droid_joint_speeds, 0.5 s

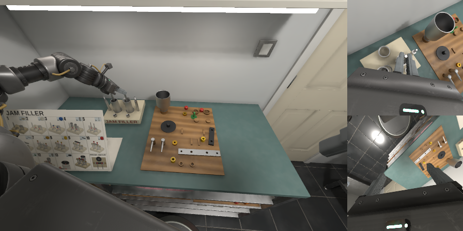R joints 151 41 -79 138 -68 59 -138, 266 -183 488, 11 16 -98, 20 96 18, 110. L joints 100 75 -107 91 -43 7 -95, 596 518 195, 58 -27 -77, -42 -91 0, 9. Torso joints 809. Base. Head 21 46. Camera 125 29 646, 64 25 -72, 36 -93 0

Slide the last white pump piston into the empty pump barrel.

[0.00, 0.00, 0.00, 0.00, 0.00, 0.00, 0.00, 0.00, -0.09, -0.02, -0.01, -0.03, 0.10, -0.01, -0.02, 1.00, 0.000, 0.000, 0.000, 0.000, 0.00, 0.00]
